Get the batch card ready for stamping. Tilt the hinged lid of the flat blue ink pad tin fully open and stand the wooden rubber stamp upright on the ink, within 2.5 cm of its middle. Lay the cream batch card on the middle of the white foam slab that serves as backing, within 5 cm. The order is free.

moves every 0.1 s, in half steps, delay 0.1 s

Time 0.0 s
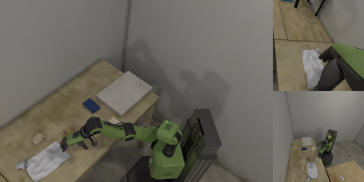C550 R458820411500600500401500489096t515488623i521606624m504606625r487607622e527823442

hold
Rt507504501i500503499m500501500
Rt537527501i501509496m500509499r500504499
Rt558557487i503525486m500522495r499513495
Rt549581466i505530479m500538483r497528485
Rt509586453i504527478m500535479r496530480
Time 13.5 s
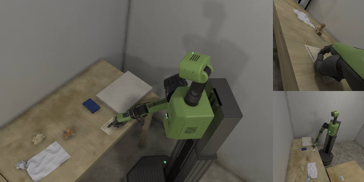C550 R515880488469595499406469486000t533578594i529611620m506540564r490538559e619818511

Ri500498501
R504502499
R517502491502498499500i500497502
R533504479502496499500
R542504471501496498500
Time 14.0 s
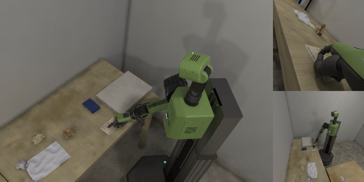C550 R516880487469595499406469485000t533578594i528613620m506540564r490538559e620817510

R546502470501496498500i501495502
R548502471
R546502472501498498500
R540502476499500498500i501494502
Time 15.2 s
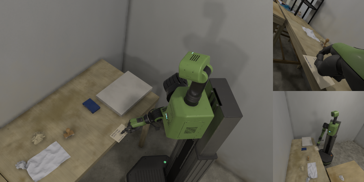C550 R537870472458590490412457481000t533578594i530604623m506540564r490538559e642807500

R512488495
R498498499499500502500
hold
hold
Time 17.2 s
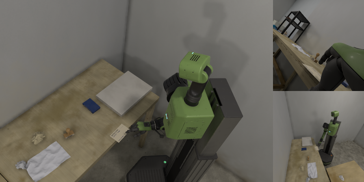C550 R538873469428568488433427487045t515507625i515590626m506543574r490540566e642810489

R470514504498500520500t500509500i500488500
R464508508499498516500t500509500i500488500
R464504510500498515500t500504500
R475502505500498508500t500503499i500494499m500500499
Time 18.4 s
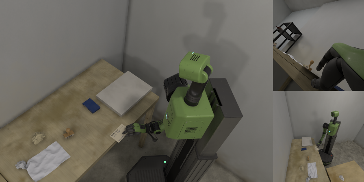C550 R529876471415551486450414488012t515528624i515566625m506544574r490540566e630820488

Rt500505500i500496500
Rt500504500i500496500
Rt500504500i500496500
Rt500504500i500496500
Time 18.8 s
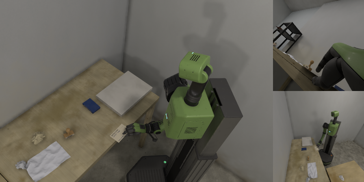C550 R529876471415551486450414488004t515533624i516561625m506544574r490540566e630820488

Rt500504500i501496500
Rt500504500i501496500
Rt500504500i501496500
Rt500504500i500496500
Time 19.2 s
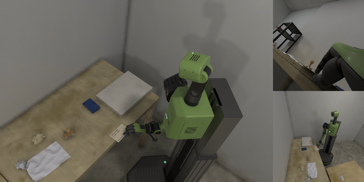C550 R529876471415551486450414488000t515538624i517556625m506544574r490540566e630820488

hold
Rt501507497i501493497m500500499r500500499
Rt501514494i502486494m500500497r500500497
Rt502519492i504481491
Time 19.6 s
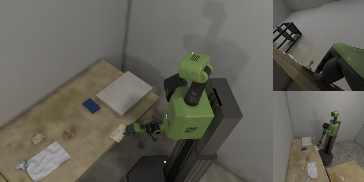C550 R529876471415551486450414488000t515540624i516554625m506544574r490540566e630820488

R500498500m500500497r500500497
R502482499498498506500m500500497r500500497
R502462501496496513500m500500497r500500497
R493444510495490515500m500500497r500500497
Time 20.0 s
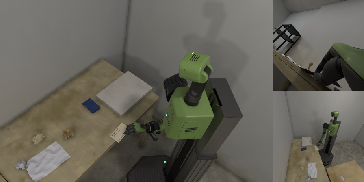C550 R529873470414548485453412488000t515542623i516553625m506544569r490540561e630820488

R480432519495482517500
R470426524497478518500m500500497r500501497
R465430521501476517500
R476456512501484511500m500500497
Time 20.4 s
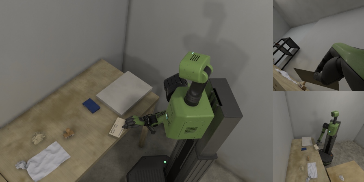C550 R524857474411536471467407485000t515543623i517553625m506544566r490541558e629818499

Rm500500497r499501499
R501498498
hold
R501502504502498501500
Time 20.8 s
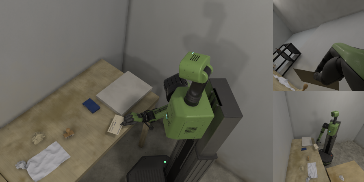C550 R522853475412534467471406483000t515543623i517553625m506544563r489542557e626817505

R505504531508488500500
R512504558516476501500
R513502575520470502500
R510498580520470502500
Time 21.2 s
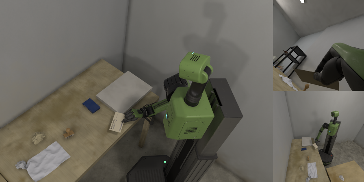C550 R524854483416536460474408471000t515543623i517553625m506544563r489542557e623813514

R506496585520472502500
R502492590518474501500
R496488597516476501500
R495486603516480501500
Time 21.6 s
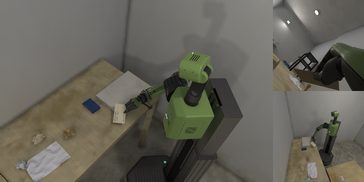C550 R526853502426542448483413454000t515543623i517553625m506544563r489542557e613802534

R497486603516484501500
R501484602515490500500
R508488600513494498500
R512490600514500496500
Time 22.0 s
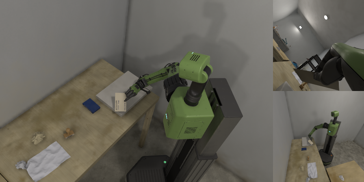C550 R526850525432549445489419442000t515543623i517553625m506544563r489542557e601793545

R517494599516504496500
R522498596518508495500
R525508585518512495500
R525520570516518494500
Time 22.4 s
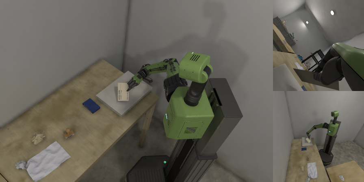C550 R531849547433558454484428433000t515543623i517553625m506544563r489542557e596788548

R520538546514522494500
R512552522512524495500
R509554511509522497500t501515494m500501500r500501499
R506546508509520498500t501511495i502487494
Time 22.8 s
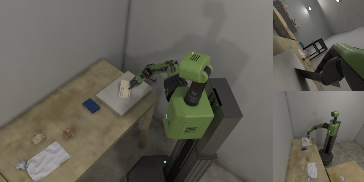C550 R534858556429564471470435430000t515542623i517553625m506544563r489542556e597791547

R500528500t500504498i501495498m500500499r501500500
R498510493501502498500t500501500i500501500m500499500r500499501
R511498493499496498500t499500499i500502500
R526496495496494499500t499502499i500501500
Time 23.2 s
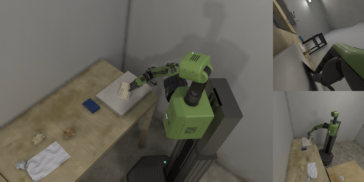C550 R535863556428565476466437431000t516539624i516555625m506544563r490542556e599794545

R537494496496494499500t499500499i500501500
R535494496497494497500t499493500i499506500m500500502r500500501
R520496497t499481500i499518500m500498504r500499505
R507498498t499482501m500499507
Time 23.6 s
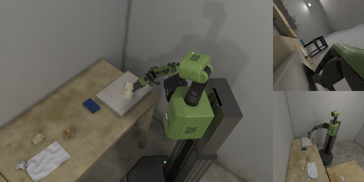C550 R542862555430566472468435431001t515536623i516559625m506544564r489542557e601793545

Rt500489500i500510500m500500504r500499506
Rt500497500i500502500m500501506r501499505
Rm500501505
hold
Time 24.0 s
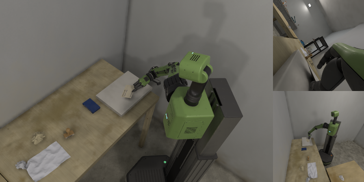C550 R542862555430565471468435431022t515521624i515573625m506543571r490540565e601793545

R498498499498500493500t500497500i500502500
R494494498492498479500
R490492497488498469500t500494500i500505500
R490492497487500467500
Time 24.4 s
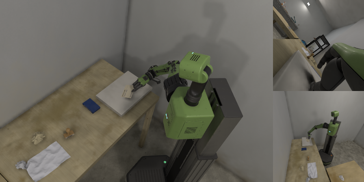C550 R542861555437571468462436433025t515519624i515574625m506544574r490540566e601791546

R492492498487500467500t500493500i499507500
R493490496489500467500
R495486494489498467500t500493500i500507500
R500478494486496469500t500494500i500506500
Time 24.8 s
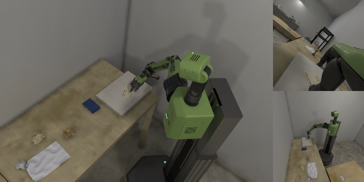C550 R541860554457581461446442439036t515512624i515582625m506544574r490540566e599783550

R502480494490496476500
R501490496495496488500
hold
hold
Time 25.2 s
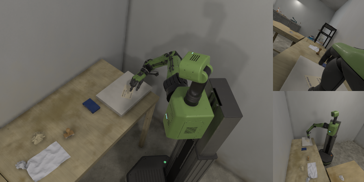C550 R541857553470584455440446441044t515507624i515587625m506544574r490540566e596777553

R501500498
R481484501503494505500
R448458506505486512500
R420454501512484516500t500496500i500504500
R407474491518492518500
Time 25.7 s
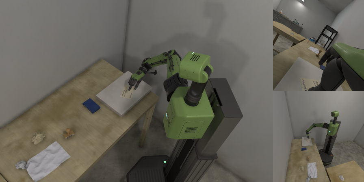C550 R537853553469583454445445437044t515507624i515587625m506544574r490540566e593775554

R404492480522502519500t500494500i500506500
R403502475523506519500t500495500i500505500
R402504471525510520500t500494500i500506500
R405506468527514521500t500495500i500505500
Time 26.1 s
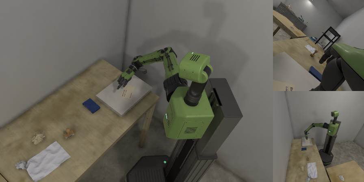C550 R515849550458585467454449428053t515501624i515593625m506544574r490540566e586773555

R410506467527516521500t500494500i500505500
R417504465527518521500t500495500i500504500
R427504464527518521500
R438506463525520520500
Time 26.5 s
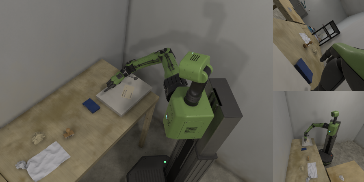C550 R495850544444582489453457423064t515493624i514601625m506544574r490540566e585775555

R449510462526522518500
R455510462525524516500
R461510461525524514500
R466512461525524514500
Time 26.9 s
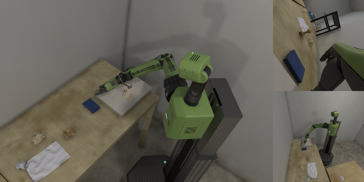C550 R483851537434573514445466424066t515492624i515601625m506544574r490540566e587784551

R469518457524526509500
R470526454525528505500
R467532451525526499500
R461538449526524491500
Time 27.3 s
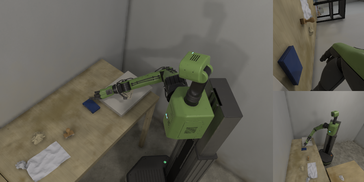C550 R475855529434563541433476430066t515492624i515601625m506544574r490540566e590804539

R467532457520516487500
R483516478
hold
R506502502
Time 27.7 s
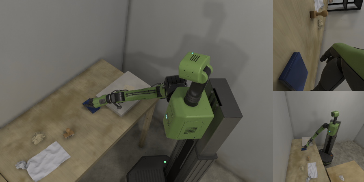C550 R469861521444560557424489436066t515492624i515601625m506544574r490540566e585820521

hold
hold
R501526498507506490500
R500552500513508479500
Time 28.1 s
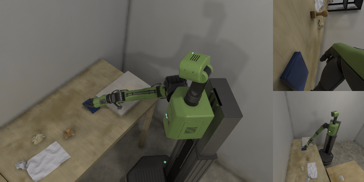C550 R469861521444560557424489436066t515492624i515601625m506544574r490540566e585820521

R501554498507506483500
R501540498
R500520500499502498500
R501506498
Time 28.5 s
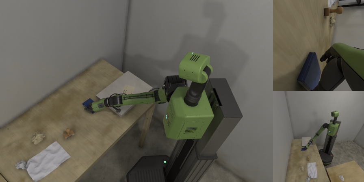C550 R470871521453563562421501439066t515492624i515601625m506544574r490540566e582824514

hold
Rt500506500i500496500
Rt500514500i500488500
Rt500513500i500488500
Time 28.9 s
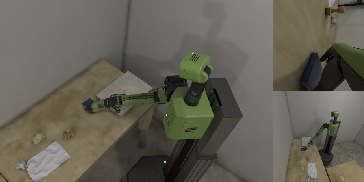C550 R470872521454564562420501440063t515493624i515600625m506544574r490540566e582825513

Rt500502500i501500500
Rt500507500i500494500m500500498r500500499
Rt500508500i500493500m500500497r500500497
Ri500492500m500500497
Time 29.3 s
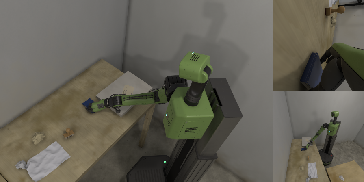C550 R470872521454564562420501440049t515504624i515591626m506544574r490540565e582825513

Rm500500497r500500497
R500498500502500499500i501494500m500500497r500500497
R498494499511498491500m500500497
R497490497520498483500m500500497r500501498
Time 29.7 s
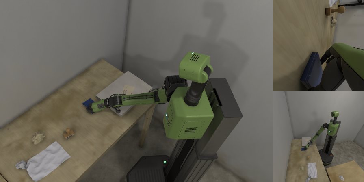C550 R470872521454563562420502440045t515506624i515589625m506544569r490540561e581825513

R495488496523496478500
R495488496524494476500
R495490496522494475500
R494490498519494477500
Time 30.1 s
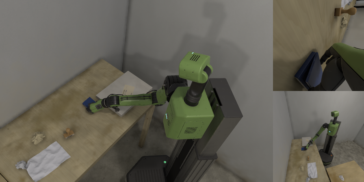C550 R469870521462559571424524439045t515506624i515588625m506544567r490541560e577826510

R496492499513496485500
hold
R500498500500500500500
hold
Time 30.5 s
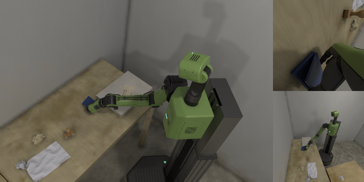C550 R469868521466556575430538440045t515506624i515588625m506544567r490541560e572827508

R500500500
hold
Rt500503500i500497500
Rt501500500i500499500
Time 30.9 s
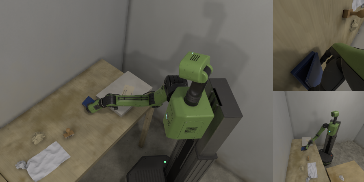C550 R469868521466556575430538440045t515506624i515588625m506544567r490541560e572827508

Rt500498500i500501500
Rt500497500i500503500
Rt500496500i500504500
Rt500492500i500507500m500500502r500500502
Rt500490500i500508500m500500505r500499504
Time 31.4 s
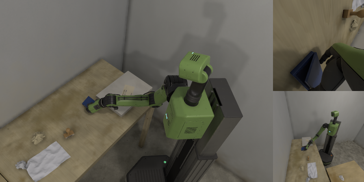C550 R469868521466556575429538440050t515503624i515592625m506544567r490541560e572827508

Rt500493500m500500506r500499505
hold
Rm500500503r500500502
R502498501496502507500
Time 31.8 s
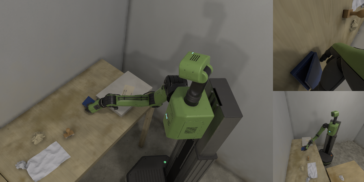C550 R469868521466556575429538440063t515494624i515600625m506544572r490540564e572827508

R504496501487506517500r500500501
R507492506481510522500t500503501i500497501
R508488515479510523500t500507501i500493501m500500498r500500499
R506486521479508523500t500508500i500492500m500500501r500500501
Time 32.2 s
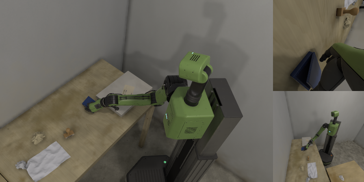C550 R469868522463559572424525440062t515494624i515599625m506544574r490540566e576826511

R506486523479508521500t500510499i500490499m500500501r500500501
R505488525477506520500t500508499i500491499
R503490524475506520500t500510500i500489500
R502498521472506517500t500512500i500487500
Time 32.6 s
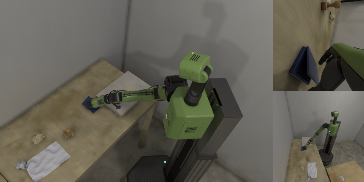C550 R471865526457563564418502443044t515506624i515587625m506544574r490540566e582821519

R499508516470506516500t500511500
R493512504473506513500t500508500i500495500
R483512489478506510500t500502500i500498500
R478500481483506508500t500502500
